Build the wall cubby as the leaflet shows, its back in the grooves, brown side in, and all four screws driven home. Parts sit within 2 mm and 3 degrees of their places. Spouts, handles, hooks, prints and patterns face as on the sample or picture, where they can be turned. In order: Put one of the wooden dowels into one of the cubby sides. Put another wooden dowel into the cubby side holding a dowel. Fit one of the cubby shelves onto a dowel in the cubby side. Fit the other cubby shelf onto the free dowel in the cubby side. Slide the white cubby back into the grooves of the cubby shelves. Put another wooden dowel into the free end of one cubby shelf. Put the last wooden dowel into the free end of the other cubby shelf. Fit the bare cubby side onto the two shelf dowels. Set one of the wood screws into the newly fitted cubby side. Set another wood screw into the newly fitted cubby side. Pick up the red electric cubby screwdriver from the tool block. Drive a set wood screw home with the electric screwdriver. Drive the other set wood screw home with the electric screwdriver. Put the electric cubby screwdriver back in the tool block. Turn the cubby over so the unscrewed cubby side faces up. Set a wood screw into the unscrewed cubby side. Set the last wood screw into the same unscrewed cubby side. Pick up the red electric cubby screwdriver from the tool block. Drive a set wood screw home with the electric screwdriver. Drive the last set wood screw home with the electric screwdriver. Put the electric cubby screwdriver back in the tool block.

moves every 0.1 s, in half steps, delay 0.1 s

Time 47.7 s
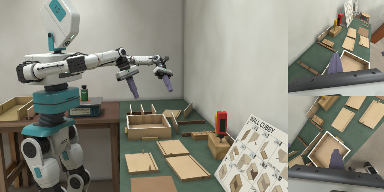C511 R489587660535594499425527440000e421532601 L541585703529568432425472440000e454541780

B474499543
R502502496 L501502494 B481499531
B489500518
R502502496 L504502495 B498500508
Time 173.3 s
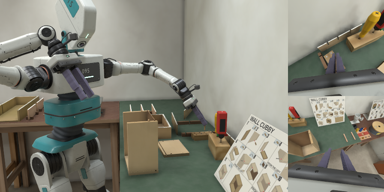C511 R451554504554582480465500406040e347525495 L587623643553582479464499407004e505549712

L420440449497538502500
L411440445497542502500
L407438443498544501500
L405438444498542501500
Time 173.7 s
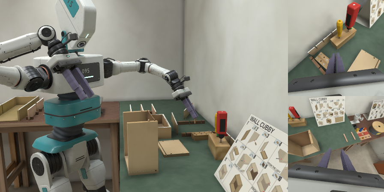C511 R451554504554582480465500406040e347525495 L569610631545581463439498421004e499546719

L405438444498540501500
L404440445499540503500
L402440446499540503500
L402440446499540503500
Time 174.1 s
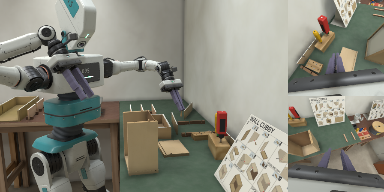C511 R451554504554582480465500406040e347525495 L548596619531581451418497443004e497544721

L402440446500538500500
Re500502500 L401444444500538500500e524486475
L403448443501538502500
L403450443500538500500
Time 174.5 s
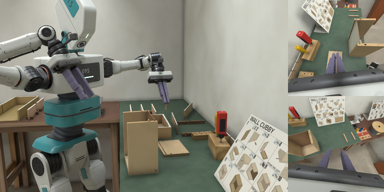C511 R451554504554582480465500406040e347525495 L527583607516581444405498469004e500543718

L405460444502538499500
L413472441502536499500
L423484442500532500500
L439498449499526498500
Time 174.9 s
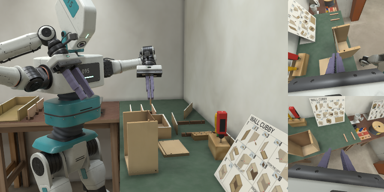C511 R451554504554582480465500406040e348525495 L507575594501582443400499496004e509539707

L455506460499518498500
L473508472500512500500e515494472
L487508482500506500500e508492486
L495504492e503496493
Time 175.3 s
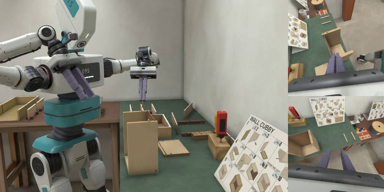C511 R451554504554582480465500406040e347525495 L499576586495582443400500509004e514537697

hold
L500500500
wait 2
L500506500
L500514500
